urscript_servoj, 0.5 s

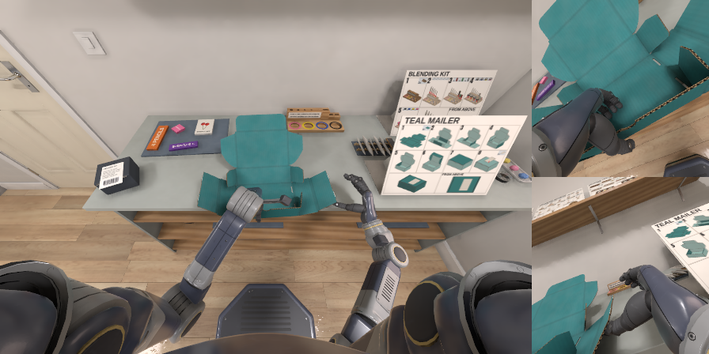R joints 33 -12 8 93 108 -59 -51, 453 -264 89, 68 71 -20, 68 -50 54, 90, tips 13 -6 124, 21 98 126, 4 99 125, -13 99 122, -28 98 106. L joints -15 10 -21 109 -14 -91 38, 412 26 19, -8 -6 -100, -100 -5 8, 64, tips 15 -6 124, 21 -86 125, 4 -85 124, -12 -77 122, -27 -79 109. Torso joints 553. Base. Head 0 52. Camera 104 -1 608, 62 0 -79, 0 -100 0
servoj([0.5784, -0.2053, 0.1377, 1.6209, 1.8877, -1.0356, -0.8830]) # right
rq_move(17) # right
set_thumb([0.013, -0.006, 0.124]) # right
set_index([0.021, 0.098, 0.126]) # right
set_middle([0.004, 0.099, 0.125]) # right
set_ring([-0.013, 0.099, 0.122]) # right
set_little([-0.028, 0.098, 0.106]) # right
servoj([-0.2701, 0.1748, -0.3667, 1.8982, -0.2504, -1.5844, 0.6548]) # left
rq_move(84) # left
set_thumb([0.015, -0.006, 0.124]) # left
set_index([0.021, -0.086, 0.125]) # left
set_middle([0.004, -0.085, 0.124]) # left
set_ring([-0.012, -0.077, 0.122]) # left
set_little([-0.027, -0.079, 0.109]) # left
set_torso([0.553])
set_base([0.000, 0.000, 0.0000])
set_head([-0.0007, 0.9083])

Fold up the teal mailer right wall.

servoj([0.4547, -0.1328, 0.0888, 1.7762, 1.4626, -0.9127, -0.2675]) # right
rq_move(5) # right
set_thumb([0.017, -0.007, 0.124]) # right
set_index([0.021, 0.100, 0.126]) # right
set_middle([0.004, 0.102, 0.125]) # right
set_ring([-0.013, 0.102, 0.122]) # right
set_little([-0.028, 0.101, 0.104]) # right
servoj([-0.2649, 0.1756, -0.3587, 1.8749, -0.2189, -1.5982, 0.6519]) # left
rq_move(100) # left
set_thumb([0.015, -0.009, 0.124]) # left
set_index([0.021, -0.083, 0.125]) # left
set_middle([0.004, -0.080, 0.125]) # left
set_little([-0.027, -0.080, 0.109]) # left
set_head([-0.0017, 0.9069])
